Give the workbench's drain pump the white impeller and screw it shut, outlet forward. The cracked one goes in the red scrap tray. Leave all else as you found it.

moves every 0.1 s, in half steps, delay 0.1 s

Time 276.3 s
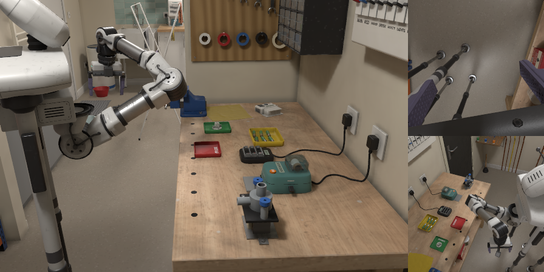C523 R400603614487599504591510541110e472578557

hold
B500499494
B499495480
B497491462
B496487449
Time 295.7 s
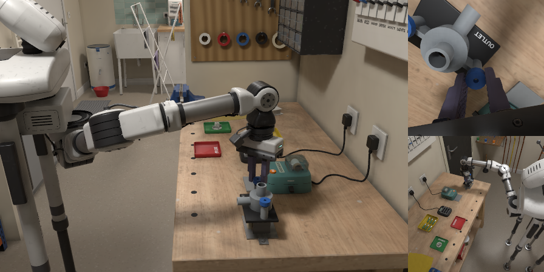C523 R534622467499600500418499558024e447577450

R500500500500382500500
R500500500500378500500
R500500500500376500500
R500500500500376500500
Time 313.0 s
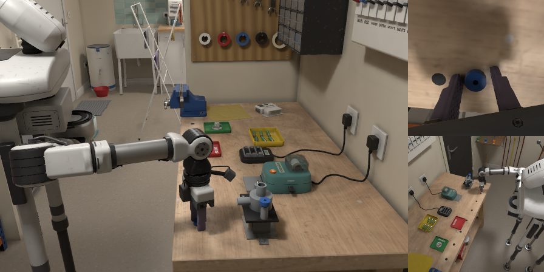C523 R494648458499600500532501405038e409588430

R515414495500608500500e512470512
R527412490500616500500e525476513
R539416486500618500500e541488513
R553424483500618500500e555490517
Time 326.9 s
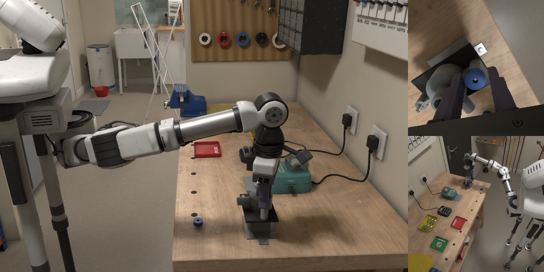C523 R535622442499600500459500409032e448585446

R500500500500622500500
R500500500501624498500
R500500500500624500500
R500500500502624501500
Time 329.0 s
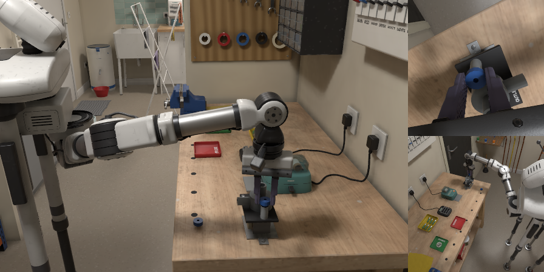C523 R535622442499600501400499506025e447581447

R500500500498376499500
R500500500498376499500
R500500500500376500500
R501500498500376500500
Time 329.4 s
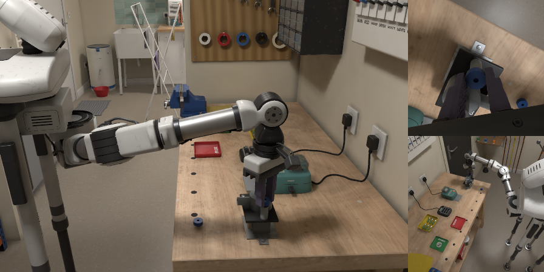C523 R535622442499600500433500426025e448584446

R500500500500376500500
R500500500500378500500
R500500500500378500500
R500500500498376499500
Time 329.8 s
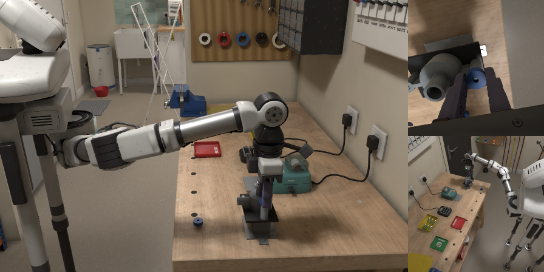C523 R535622442499600501516501401025e448586446

R500500500500376500500
R500500500500376500500
R500500500501376498500
R500500500501376498500
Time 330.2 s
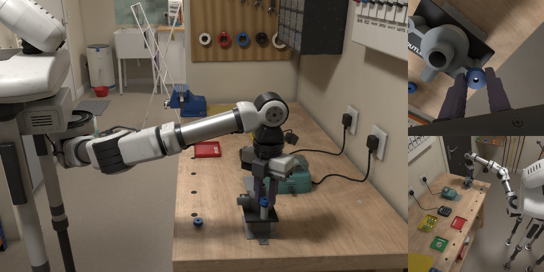C523 R535622442499600500587501451025e449588445

R500500500498376499500
R500500500498376499500
R500500500501376498500
R500500500500376500500
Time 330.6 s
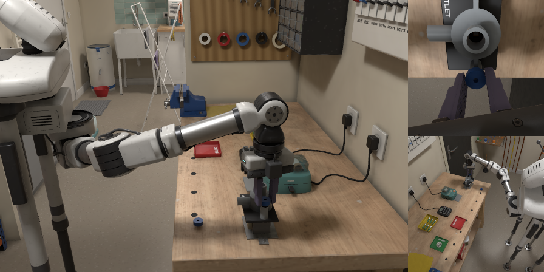C523 R535622442499600500593501538025e449590445

R500500500500386500510
R500500500501426498508
hold
R498500499500496500500
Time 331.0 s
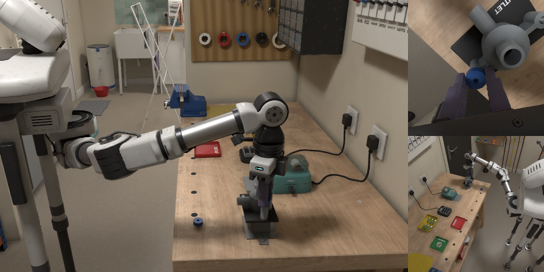C523 R535622442500600500542500591025e450591445

hold
hold
hold
hold
R500500500500550500500
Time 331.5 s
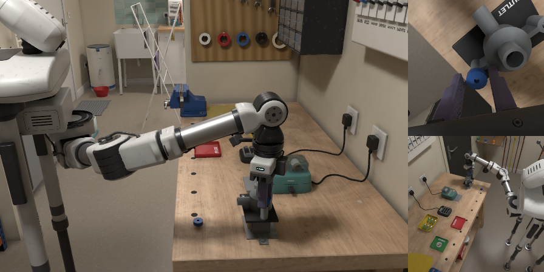C523 R535622442499600500540500592033e449591444

R502500501500600500500
R502500501500620500500
R500500500502622501500
R500500500503624499500
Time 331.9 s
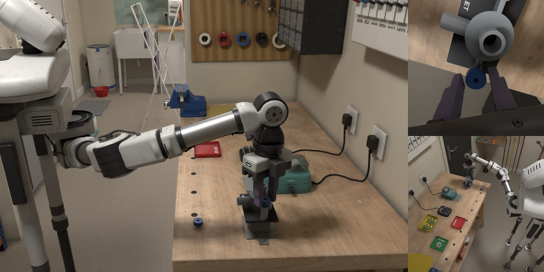C523 R535622442499600500588501547033e449590445

R500500500500624500500
R500500500500624500500
R500500500500624500500
R500500500500624500500
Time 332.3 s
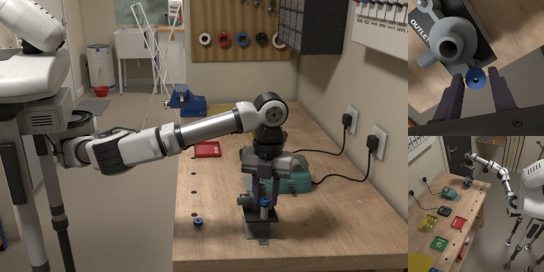C523 R535622442499600500591501459033e449589445

R500500500500622500500
R500500500500622500500
R500500500500624500500
R502500501500624500500
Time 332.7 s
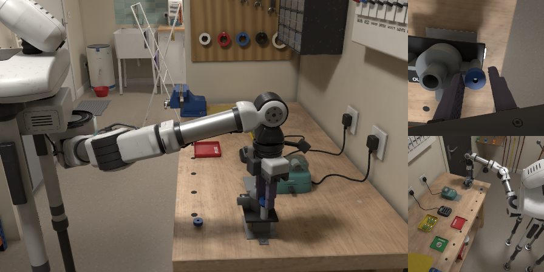C523 R535622442499600500526500403033e448587445

R500500500500624500500
R500500500501624498500
R500498500501624498500
R500500500502624501500
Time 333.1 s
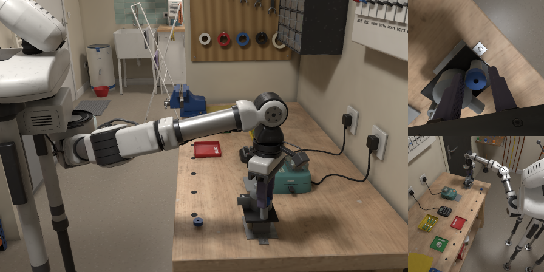C523 R535622442500600500440500420033e448584446

R502500501502624501500
R500500500500622500500
R499498502500622500500
R500500500502624501500
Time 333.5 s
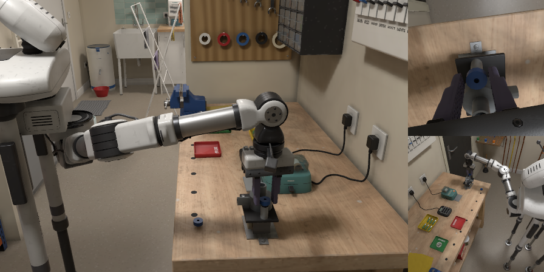C523 R535622442500600500400500496033e447582447

R502500501502624501500
R500500500500624500500e500492504
R500500500500616500486
R500500500500574500500
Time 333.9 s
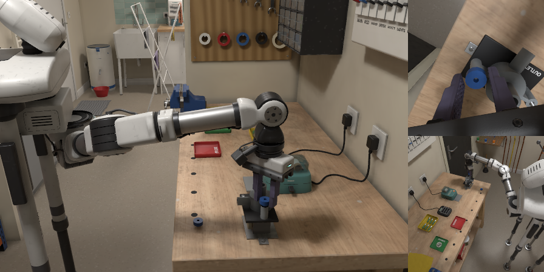C523 R535622442500600500435500576033e447579448

hold
R500500500500504500500
hold
hold
R500500500500492500500
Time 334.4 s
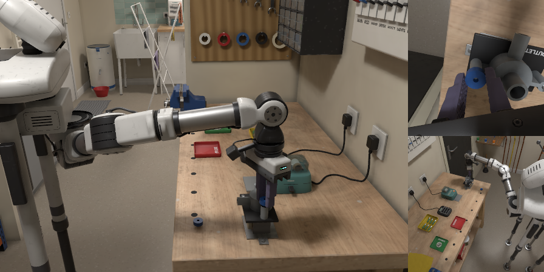C523 R535622442500600500453500588025e447578449

R500500500500450500490
R500500500500404500500
R500500500500382500500
R500500500500378500500
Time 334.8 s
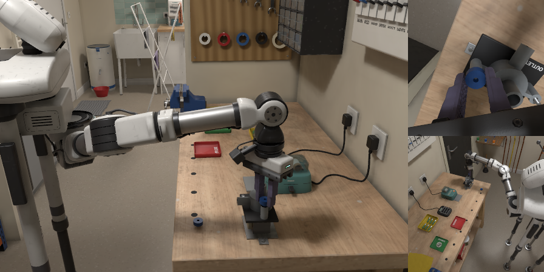C523 R535622442499600500426499567025e447579448

R500500500500376500500
R501500498498376499500
R501500498498376499500
R501500498500376500500
